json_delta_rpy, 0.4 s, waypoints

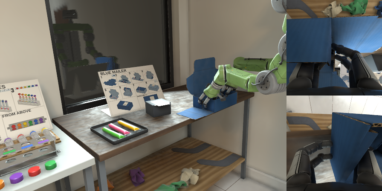R 572 -208 14, 19 32 -93, -10 95 31, 6, tips 19 -10 127, 18 12 129, -18 10 130, -18 -12 127. L 566 39 36, 55 -4 -83, 7 100 1, 0, tips 18 -3 141, 18 -16 147, -18 -6 143, -18 8 144. Base. Camera -193 1085 426, 77 -59 -24, -62 -78 -7

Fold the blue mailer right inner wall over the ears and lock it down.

{"right": {"position": {"x": -2.2, "y": -0.3, "z": -7.8}, "rotation": {"roll": 0.4, "pitch": -0.3, "yaw": 0.9}, "grip": 0.00, "thumb": {"thumb_x": -1.0, "thumb_y": 11.0, "thumb_z": -4.0}, "index": {"index_x": -1.0, "index_y": -25.0, "index_z": -20.0}, "middle": {"middle_x": -1.0, "middle_y": -24.0, "middle_z": -25.0}, "ring": {"ring_x": -1.0, "ring_y": 22.4, "ring_z": -13.4}}, "left": {"position": {"x": 0.1, "y": 0.0, "z": -0.7}, "thumb": {"thumb_x": 0.1, "thumb_y": -10.6, "thumb_z": -6.9}, "index": {"index_x": 0.0, "index_y": 15.5, "index_z": -5.7}, "middle": {"middle_x": 0.0, "middle_y": 15.5, "middle_z": -8.0}, "ring": {"ring_x": 0.0, "ring_y": -15.9, "ring_z": -7.3}}, "base": {"forward": 0.1, "left": -0.1, "turn_left": 0.0}}
